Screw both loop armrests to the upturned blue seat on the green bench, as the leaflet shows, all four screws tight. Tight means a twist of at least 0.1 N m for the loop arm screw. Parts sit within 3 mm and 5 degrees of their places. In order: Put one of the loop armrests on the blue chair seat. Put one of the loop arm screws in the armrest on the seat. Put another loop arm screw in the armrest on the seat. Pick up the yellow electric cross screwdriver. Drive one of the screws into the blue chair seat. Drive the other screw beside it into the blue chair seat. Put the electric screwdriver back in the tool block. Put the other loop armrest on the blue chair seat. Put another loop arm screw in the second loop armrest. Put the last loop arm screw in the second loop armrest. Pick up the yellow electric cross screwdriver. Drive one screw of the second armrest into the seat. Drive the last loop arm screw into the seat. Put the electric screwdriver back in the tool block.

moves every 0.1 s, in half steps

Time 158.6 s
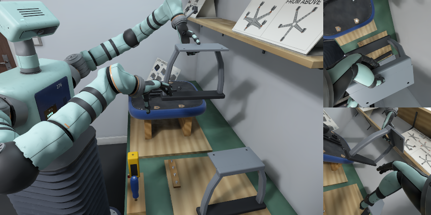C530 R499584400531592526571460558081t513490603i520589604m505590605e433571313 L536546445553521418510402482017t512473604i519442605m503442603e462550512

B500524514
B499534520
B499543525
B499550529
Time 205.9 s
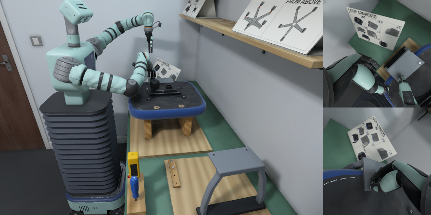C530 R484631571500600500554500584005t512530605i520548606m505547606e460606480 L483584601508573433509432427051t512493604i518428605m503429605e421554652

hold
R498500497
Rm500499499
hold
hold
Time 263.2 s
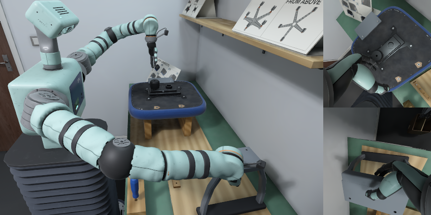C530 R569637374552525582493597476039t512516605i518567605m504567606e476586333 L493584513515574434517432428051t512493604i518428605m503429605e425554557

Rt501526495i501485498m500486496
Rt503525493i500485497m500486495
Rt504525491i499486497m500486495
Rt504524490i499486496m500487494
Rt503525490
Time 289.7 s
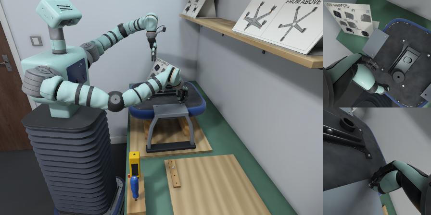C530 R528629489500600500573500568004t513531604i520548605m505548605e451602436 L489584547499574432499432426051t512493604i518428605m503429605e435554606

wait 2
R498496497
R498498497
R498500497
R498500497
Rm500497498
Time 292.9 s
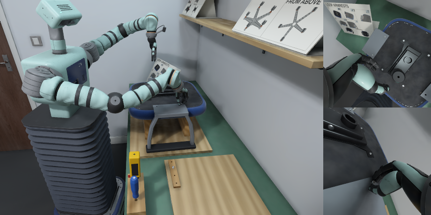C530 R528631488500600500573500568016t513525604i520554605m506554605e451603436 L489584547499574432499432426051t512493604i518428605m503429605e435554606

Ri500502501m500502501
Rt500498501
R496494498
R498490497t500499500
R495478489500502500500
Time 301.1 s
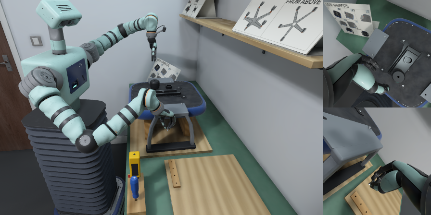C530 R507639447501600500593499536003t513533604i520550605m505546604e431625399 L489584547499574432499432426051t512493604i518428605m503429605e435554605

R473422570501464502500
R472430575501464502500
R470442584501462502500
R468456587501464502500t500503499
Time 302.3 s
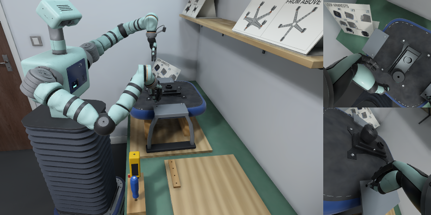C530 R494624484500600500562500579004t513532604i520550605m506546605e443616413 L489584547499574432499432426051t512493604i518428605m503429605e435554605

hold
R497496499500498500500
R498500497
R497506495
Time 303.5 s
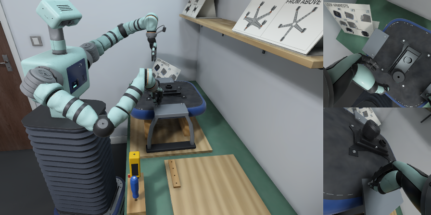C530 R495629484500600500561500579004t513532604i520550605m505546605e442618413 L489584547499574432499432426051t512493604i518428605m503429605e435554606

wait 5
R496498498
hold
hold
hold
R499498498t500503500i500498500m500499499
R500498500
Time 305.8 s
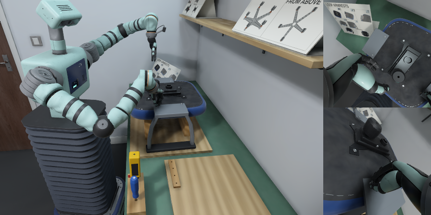C530 R495630484500600500561500579004t512531604i520550605m505546605e441619414 L489584547499574432499432426051t512493604i518428605m503429605e435554606

Re497504507
R495498496
hold
R493500497
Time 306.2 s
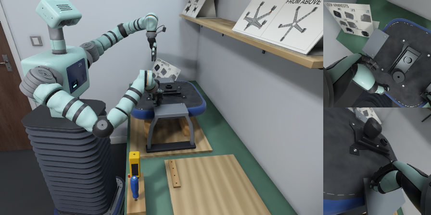C530 R495631484500600500561500579004t512531604i520550606m505546605e441620414 L489584547499574432499432426051t512493604i518428605m503429605e435554606

Rt501501500
R496500498
R496500498
hold
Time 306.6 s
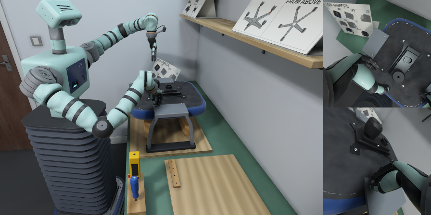C530 R495631484500600500561500579005t512531605i520550606m505546605e440620414 L489584547499574432499432426051t512493604i518428605m503429605e435554606

hold
Ri500499500
Rt500499500i500499500
Ri500501500m500501500
Rt500498500i500502500m500502500
Rt500497500i500503500m500503500
Rt500496500i500504500m500504500
Rt500492500i500509500m500511500
Rt500487500i499514499m500516500
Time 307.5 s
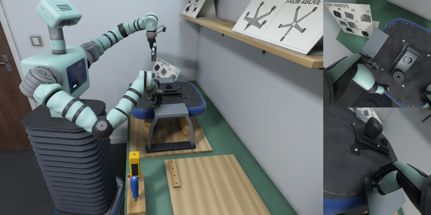C530 R495631484500600500561500579014t512526605i521554606m505552605e440621414 L489584547499574432499432426051t512493604i518428605m503429605e435554606

Rt500484500i500514500m500517500
Rt500482500i500518499m500517500
Rt500481500i500517500m500517500
Rt501485500i500513500m500514500
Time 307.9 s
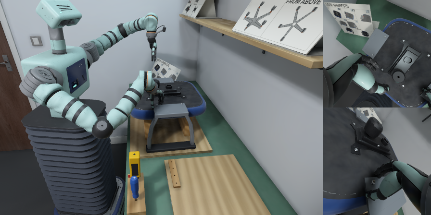C530 R495631484500600500561500579055t512506605i520575605m505573605e440621414 L489584547499574432499432426051t512493604i518428605m503429605e435554606

Rm500510500
Rm500504500
hold
R496494498
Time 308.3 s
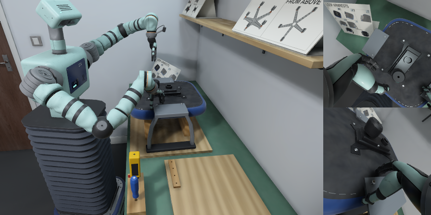C530 R495631484500600500561500579072t513497605i520582606m505582605e440621414 L489584547499574432499432426051t512493604i518428605m503429605e435554606

R494486492499500498500
R493474483499496496500
R486468466498492489500
R478472443494486485500
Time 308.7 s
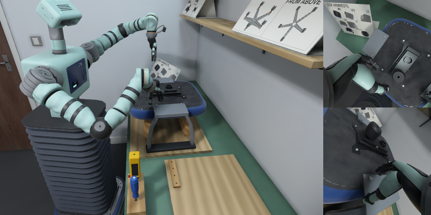C530 R493626478506600499558498582072t513497605i520582606m505582605e440619410 L489584547499573432499432427051t512493604i518428605m503429605e435554606

R469476422494482480500e470510438
R465476410494478477500e458514432
R463478404493476476500e449512429
R463484404492478474500e440512430
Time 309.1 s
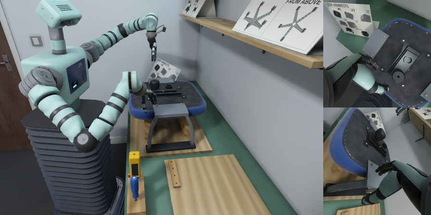C530 R486622458525597497542492590072t513497605i520582606m505582605e431622395 L489584547499574432499432426051t512493604i518428605m503429605e435554606

R462490402490478475500e430518434
R461496401490476475500e423520441
R463502399490476475500e415522449
R464506401492478474500e410524457
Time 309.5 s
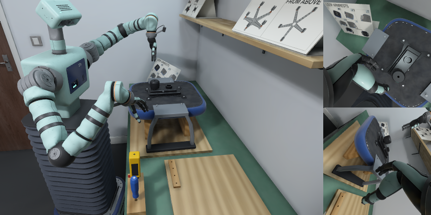C530 R480621439543590497526491596072t513497605i520582606m505582605e413627381 L489584547499574432499432426051t512493604i518428605m503429605e435554606

R464508401492478474500e410524467
R463510399491478477500e412524478
R463512399491478477500e414522488
R464516401490478475500e420522497
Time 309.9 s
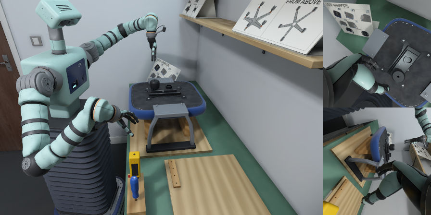C530 R471624415562579502505494600072t513497605i520582606m505582605e393632376 L489584546499574432499432426051t512493604i518428605m503429605e435554605

R467520406491480477500e432520503
R470520414493482478500e445516504
R473518429493484483500e459510504
R479516449494488487500
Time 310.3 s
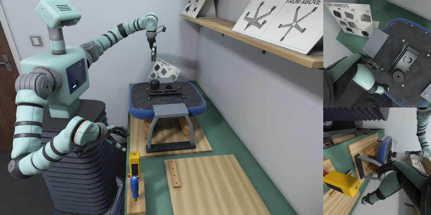C530 R466628398573568508491499600072t513497605i520582606m505582605e380636377 L489584546499574432499432426051t512493604i518428605m503429605e435554605

R487512467497494492500
hold
hold
hold
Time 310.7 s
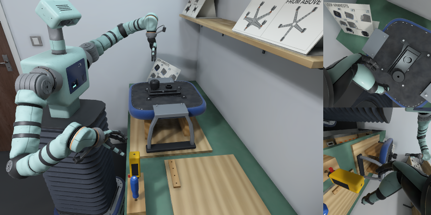C530 R465629395574567508489500599072t513497605i520582606m505582605e378636377 L489584546499574432499432426051t512493604i518428605m503429605e435554605

hold
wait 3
R505520504
R509544506
R511554505
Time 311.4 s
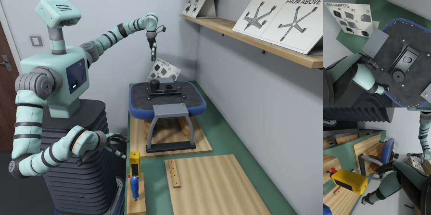C530 R466634395574567508489500599072t513497605i520582606m505582605e378639380 L489584546499574432499432426051t512493604i518428605m503429605e435554605

R512554504498502501500
R511544505e510524532
R511534505
R509528503
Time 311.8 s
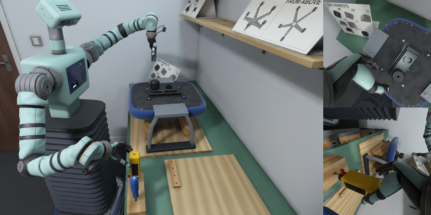C530 R469645396574567508490500599072t513497605i520582606m505582605e379644387 L489584546499574432499432426051t512493604i518428605m503429605e435554605

R508524502
R511522502
R513524501
R511522502
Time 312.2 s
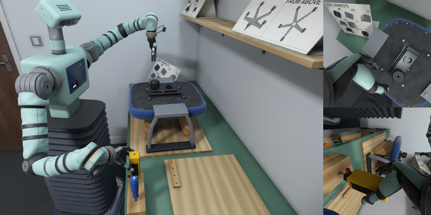C530 R472651397574567508490500599072t513497605i520582606m505582605e381646390 L489584546499574432499432426051t512493604i518428605m503429605e435554605

R508520502
R506510501
hold
hold
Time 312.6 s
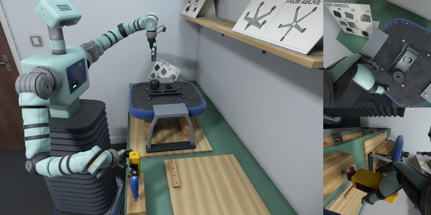C530 R474654397574567507490500599072t513497605i520582606m505582605e382647391 L489584546499574432499432426051t512493604i518428605m503429605e435554605

hold
Rt500513500i497491501m498488500
Rt499523500i498485501m498487500
Rt499523500i499485501m498488501
Rt500517499i500485499m499490500
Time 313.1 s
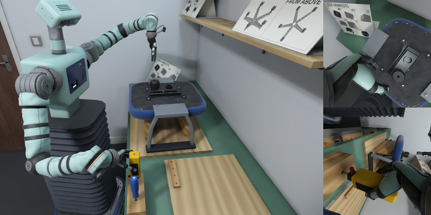C530 R474654397574567507490500599044t512513605i518569607m503570606e382647391 L489584546499574432499432426051t512493604i518428605m503429605e435554605

Rt501519497i499486499m500490500
Rt501523496i499486498m500489499
Rt501524496i499486497m500489499
Ri499485497m500489499
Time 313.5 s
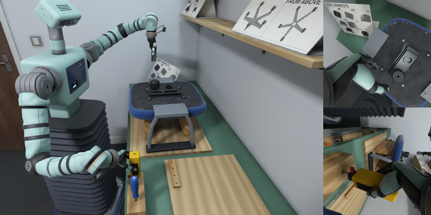C530 R474654397574567507490500599037t512515606i518564606m503565607e382647391 L489584546499574432499432426051t512493604i518428605m503429605e435554605

Rt501524495
R498498501t501525495m501490498
Ri499487498
hold
R498494501
R498480501
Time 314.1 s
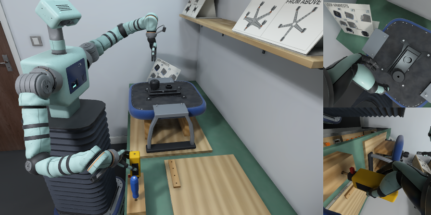C530 R474654397574567507490500599037t511514606i518563607m503564607e382647391 L489584546499574432499432426051t512493604i518428605m503429605e435554605

R498462501
R497450502e509486482
R497446502e513484479
R497442499e512480475
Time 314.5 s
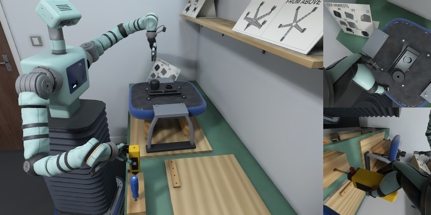C530 R474645397574567507490501599037t512515606i518563607m503564607e383644387 L489584546499574432499432426051t512493604i518428605m503429605e435554605

R497442499
R497446499
R498452501
R498470501
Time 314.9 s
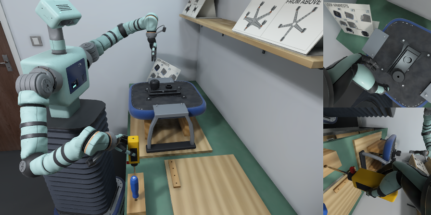C530 R474634397574567507490501599037t512515606i518563607m503564607e385639381 L489584546499574432499432426051t512493604i518428605m503429605e435554605

hold
hold
hold
R509484520
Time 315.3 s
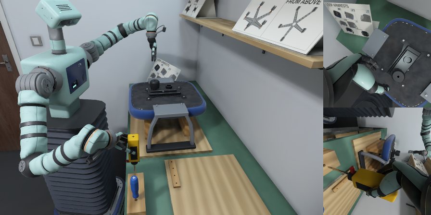C530 R474633397574567507490500599037t512515606i518563607m503564607e386638381 L489584546499574432499432426051t512493604i518428605m503429605e435554605

R522472543
R533460560501502497500e550498509
R541452571501504497500e563494515
R543444577500504500500e570484513
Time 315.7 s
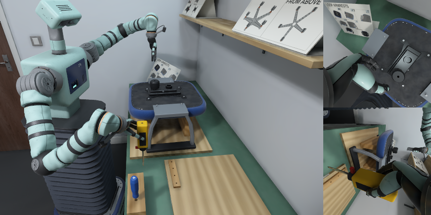C530 R483624411574567506492500600037t512515606i518564607m503564607e396637382 L489584546499574432499432426051t512493604i518428605m503429605e435554605

R541440578e575478514
R541440578502502499500
R543438577501504497500
R543436577501504497500
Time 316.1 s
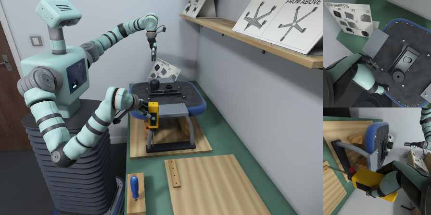C530 R493612428574567504495501600037t512515606i518564607m503564607e413631385 L489584546499574432499432426051t512493604i518428605m503429605e435554605

R541438578e580464535
R543438577502502499500e578462543
R543436577502504499500e575456546
R541438578501504497500e571454551
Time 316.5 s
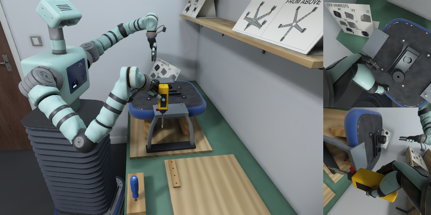C530 R504599446574567502497500600037t512515606i518564607m503564607e430621394 L489584546499574432499432426051t512493604i518428605m503429605e435554606

R543442580501504497500e566454557
R545448580e560454563
R546454582502502499500e552456569
R547464587
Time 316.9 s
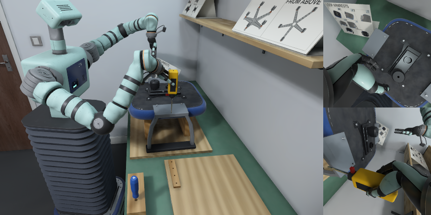C530 R515589464574567501499500600037t512515606i518564607m503564607e444611407 L489584547499574432499432426051t512493604i518428605m503429605e435554606

R548474588501502497500
R545486583501504497500
R539494575
R530500555
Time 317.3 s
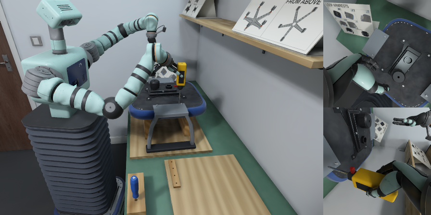C530 R526588482574567499501500600037t512515606i518564607m503564607e451603423 L489584547499574432499432426051t512493604i518428605m503429605e435554606

R518502536
R507500517
hold
hold
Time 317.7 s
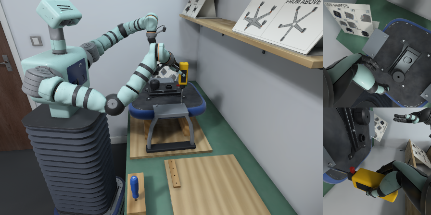C530 R528588485575566499501500600037t512515606i518564607m503564607e451601427 L489584547499574432499432426051t512493604i518428605m503429605e435554606

hold
hold
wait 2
R495494496
hold
